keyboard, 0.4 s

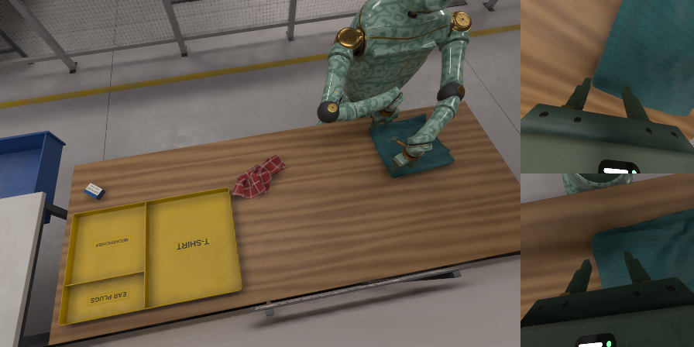R 561 1067 751, 12 99 3, 97 -12 23, 59. L 611 1067 527, 10 99 3, 89 -10 44, 57. Base. Camera 1137, -2 91 42, 100 3 0

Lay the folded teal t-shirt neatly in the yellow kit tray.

R> f25 q1 L> d1 f25 i1 e10 j1 z3
